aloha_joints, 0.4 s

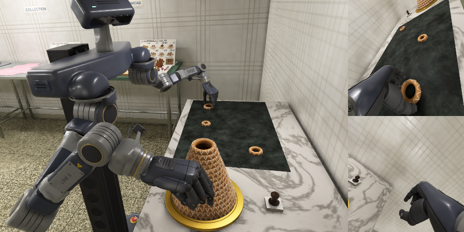R joints 104 59 -55 119 74 -70 -2, 416 -421 243, 43 0 -90, 90 0 43, 12, tips 15 28 124, 15 67 126, 7 43 74, -10 40 66, -22 39 59. L joints 82 67 -53 38 84 -98 -98, 362 616 24, 1 0 -100, -67 75 0, 49, tips 15 -3 125, 15 -92 126, 7 -43 74, -10 -40 66, -21 -40 59. Torso joints 579. Base. Camera 456 -782 617, -21 88 -43, 98 21 -5
[1.434, 1.165, -0.928, 0.664, 1.471, -1.702, -1.707, 0.51, 0.015, -0.003, 0.125, 0.015, -0.092, 0.126, 0.007, -0.043, 0.074, -0.010, -0.040, 0.066, -0.021, -0.040, 0.059, 1.808, 1.022, -0.963, 2.074, 1.293, -1.222, -0.027, 0.13, 0.015, 0.028, 0.124, 0.015, 0.067, 0.126, 0.007, 0.043, 0.074, -0.010, 0.040, 0.066, -0.022, 0.039, 0.059, 0.579, 0.000, 0.000, 0.000]

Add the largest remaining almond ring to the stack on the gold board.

[1.430, 1.156, -0.929, 0.653, 1.464, -1.691, -1.721, 0.42, 0.015, -0.008, 0.125, 0.015, -0.085, 0.126, 0.007, -0.043, 0.074, -0.010, -0.040, 0.066, -0.021, -0.040, 0.060, 1.808, 1.022, -0.963, 2.074, 1.293, -1.222, -0.027, 0.13, 0.015, 0.028, 0.124, 0.014, 0.067, 0.126, 0.006, 0.043, 0.073, -0.010, 0.040, 0.066, -0.021, 0.040, 0.059, 0.579, 0.000, 0.000, 0.000]
